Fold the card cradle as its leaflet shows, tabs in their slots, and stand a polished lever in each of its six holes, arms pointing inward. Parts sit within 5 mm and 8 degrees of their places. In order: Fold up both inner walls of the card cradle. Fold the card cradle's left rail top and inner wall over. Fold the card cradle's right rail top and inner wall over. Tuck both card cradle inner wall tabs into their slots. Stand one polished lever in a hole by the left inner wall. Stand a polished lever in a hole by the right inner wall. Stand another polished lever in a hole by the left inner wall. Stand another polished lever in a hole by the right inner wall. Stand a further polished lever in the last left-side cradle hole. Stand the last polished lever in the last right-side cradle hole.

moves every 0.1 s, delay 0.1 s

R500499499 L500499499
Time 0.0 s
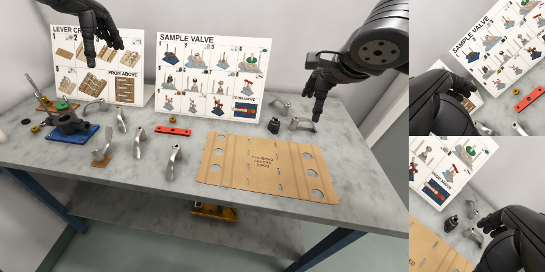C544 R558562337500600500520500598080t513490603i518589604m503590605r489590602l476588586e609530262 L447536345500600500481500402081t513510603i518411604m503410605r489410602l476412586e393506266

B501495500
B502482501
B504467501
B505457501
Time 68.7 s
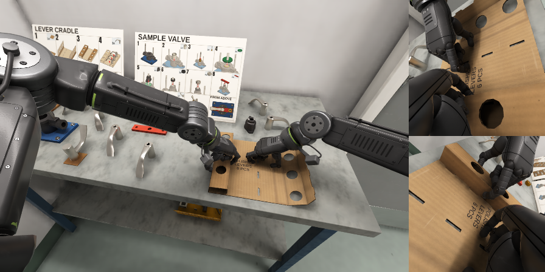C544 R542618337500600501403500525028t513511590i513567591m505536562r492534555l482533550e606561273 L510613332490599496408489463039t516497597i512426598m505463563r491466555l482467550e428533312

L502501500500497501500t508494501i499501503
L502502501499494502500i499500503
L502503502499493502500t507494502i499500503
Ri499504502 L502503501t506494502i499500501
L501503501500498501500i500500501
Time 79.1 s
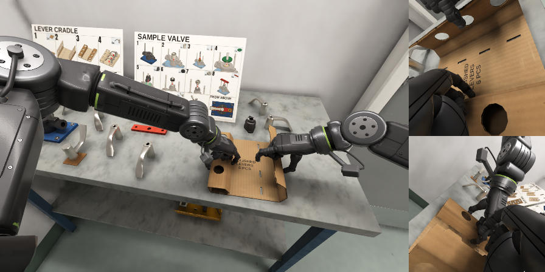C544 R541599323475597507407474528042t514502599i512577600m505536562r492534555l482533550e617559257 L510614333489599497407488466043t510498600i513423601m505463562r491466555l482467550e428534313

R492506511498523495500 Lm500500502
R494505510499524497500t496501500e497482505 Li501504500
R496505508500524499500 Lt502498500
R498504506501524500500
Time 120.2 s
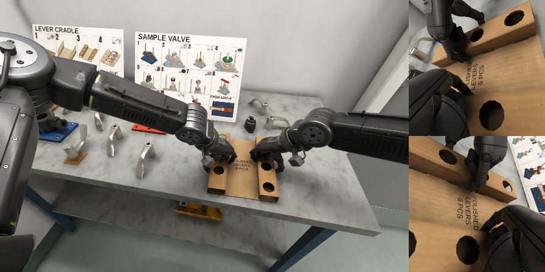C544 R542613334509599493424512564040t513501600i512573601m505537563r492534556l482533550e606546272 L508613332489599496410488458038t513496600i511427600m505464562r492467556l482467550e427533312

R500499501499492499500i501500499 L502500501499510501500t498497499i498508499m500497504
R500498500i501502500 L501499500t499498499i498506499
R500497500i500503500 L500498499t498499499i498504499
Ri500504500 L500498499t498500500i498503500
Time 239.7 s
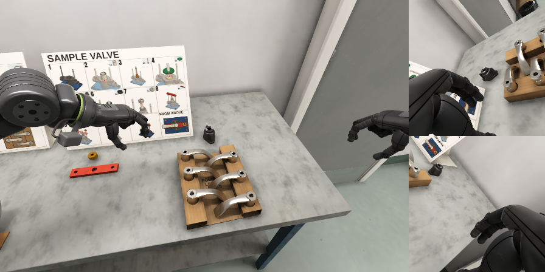C544 R587577319493599512452486587044t513511604i520567605m505567606r492533555l482532550e626544224 L454580327510599509428514432044t513489605i520433606m505432606r492466555l482467550e373552264

done
